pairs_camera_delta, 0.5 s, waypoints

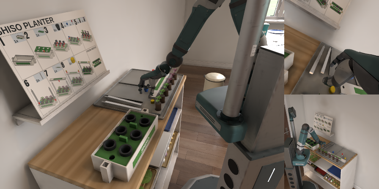R 17 -6 971, -14 91 39, -80 -34 49, 25, tips 15 19 124, 15 75 126, 6 43 74. Base. Camera 1438, -4 -86 -51

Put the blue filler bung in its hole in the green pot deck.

position x=+6 y=-29 z=+81 rotation rx=-5.9 ry=+13.5 rz=+14.8 grip=-1 thumb thumb_x=+0 thumb_y=+0 thumb_z=+0 middle middle_x=+0 middle_y=+0 middle_z=+0 | base forward=+0 left=+0 turn_left=+0.0
